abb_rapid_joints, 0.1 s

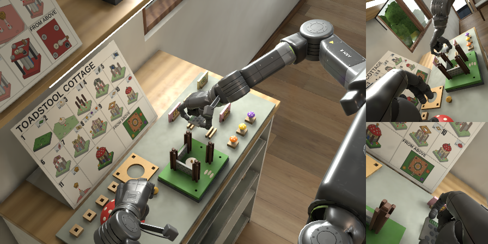R joints 83 40 -91 109 47 -71 79, 508 -110 933, 0 9 -100, 100 -1 0, 23, tips 16 21 106, 17 73 108, 6 45 62, -10 42 56, -22 42 51. L joints 84 78 -80 109 127 -50 -48, 428 253 1042, 13 -28 -95, -40 86 -31, 30, tips 14 -24 124, 24 -69 125, 6 -69 125, -10 -40 66, -21 -39 59. Torso joints 309. Base. Camera 41 686 2014, 35 -55 -76, -84 -54 0
T_ROB_R: MoveAbsJ [83.3,39.8,-91.1,109.3,46.9,-71.3,79.4], vmax, fine, tool0;
T_ROB_R: g_MoveTo 23.0;
T_ROB_R: Set_thumb [16.3,20.8,106.3];
T_ROB_R: Set_index [16.9,73.0,107.7];
T_ROB_R: Set_middle [6.2,44.6,62.4];
T_ROB_R: Set_ring [-10.4,42.2,56.1];
T_ROB_R: Set_little [-21.9,41.9,50.9];
T_ROB_L: MoveAbsJ [84.3,78.5,-80.4,109.2,127.0,-49.5,-48.0], vmax, fine, tool0;
T_ROB_L: g_MoveTo 30.1;
T_ROB_L: Set_thumb [14.4,-24.1,124.4];
T_ROB_L: Set_index [24.1,-69.4,125.0];
T_ROB_L: Set_middle [5.9,-69.2,124.8];
T_ROB_L: Set_ring [-9.8,-40.1,65.9];
T_ROB_L: Set_little [-21.5,-39.3,59.4];
Set_torso [309.1];
Set_base [0.0,0.0,0.0];

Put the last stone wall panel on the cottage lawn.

T_ROB_R: g_MoveTo 8.1;
T_ROB_R: Set_thumb [16.7,24.5,105.1];
T_ROB_R: Set_index [17.6,68.4,106.1];
T_ROB_R: Set_middle [6.2,44.7,62.3];
T_ROB_R: Set_ring [-10.2,42.1,56.2];
T_ROB_R: Set_little [-21.3,41.0,51.4];
T_ROB_L: g_MoveTo 21.9;
T_ROB_L: Set_thumb [15.4,-29.1,124.4];
T_ROB_L: Set_index [24.1,-65.4,125.0];
T_ROB_L: Set_middle [5.9,-65.2,124.8];
T_ROB_L: Set_ring [-9.8,-40.0,65.8];
T_ROB_L: Set_little [-20.9,-39.5,58.9];
Set_base [0.1,0.0,0.0];
